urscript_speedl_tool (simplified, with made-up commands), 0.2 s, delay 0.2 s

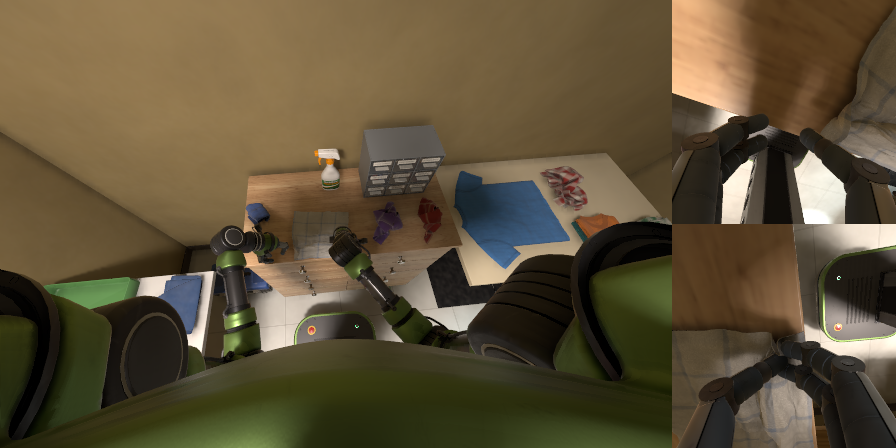R 23 830 314, -1 100 7, 3 7 -100, 0, tips 0 -5 142, 12 5 144, -12 -1 144. L -226 805 282, 7 100 3, 91 -8 40, 31, tips 0 24 145, 12 -23 147, -12 -23 146. Base. Camera 1015, 0 89 46, 100 0 0

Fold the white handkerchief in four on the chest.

right: speedl(in_tool([0.000, 0.000, 0.000, 0.00, 0.00, 0.00]), a=5)
right: rq_move(255)
right: set_thumb([0.000, 0.000, 0.000])
right: set_index([0.000, 0.000, 0.000])
right: set_middle([0.000, 0.000, 0.000])
left: speedl(in_tool([-0.001, 0.005, 0.001, 0.00, 0.00, 0.00]), a=5)
left: rq_move(193)
left: set_thumb([0.000, 0.000, 0.000])
left: set_index([0.000, 0.000, 0.000])
left: set_middle([0.000, 0.000, 0.000])
set_base([0.000, 0.000, 0.00])
